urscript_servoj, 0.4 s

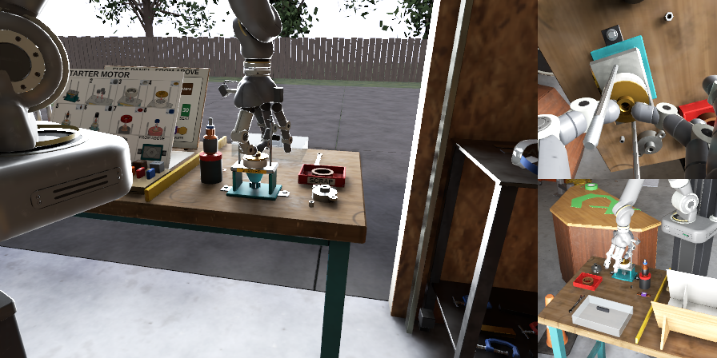R joints 26 23 21 119 -25 47 -10, 511 -64 102, 0 0 -100, 100 0 0, 12, tips 0 -21 159, 30 95 176, 0 15 160, -30 95 176. Torso joints 786. Base. Camera -167 -529 329, 79 50 -34, 54 -84 1
servoj([0.4599, 0.3955, 0.3667, 2.0842, -0.4329, 0.8162, -0.1666])
rq_move(235)
set_thumb([0.000, -0.021, 0.159])
set_index([0.030, 0.095, 0.176])
set_middle([0.000, 0.015, 0.160])
set_ring([-0.030, 0.095, 0.176])
set_torso([0.786])
set_base([0.000, 0.000, 0.0000])

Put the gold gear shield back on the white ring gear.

servoj([0.4536, 0.4097, 0.3616, 2.0823, -0.4366, 0.8039, -0.1559])
rq_move(255)
set_thumb([0.000, -0.006, 0.149])
set_middle([0.000, -0.007, 0.146])
set_base([0.000, 0.000, 0.0002])
